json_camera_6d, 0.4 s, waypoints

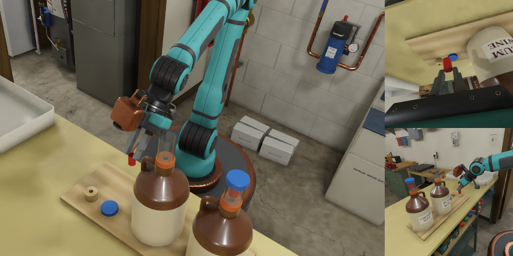R -157 64 954, -44 90 5, 83 42 -36, 20. Camera 1591, 14 -78 -61
{"arm": {"position": [-0.157, 0.064, 0.954], "rotation": [0.344, 0.112, 0.932, 0.832, 0.424, -0.358], "gripper": 0.020}}

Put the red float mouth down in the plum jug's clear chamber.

{"arm": {"position": [-0.128, -0.029, 0.862], "rotation": [0.284, 0.088, 0.955, 0.874, 0.387, -0.295], "gripper": 0.018}}
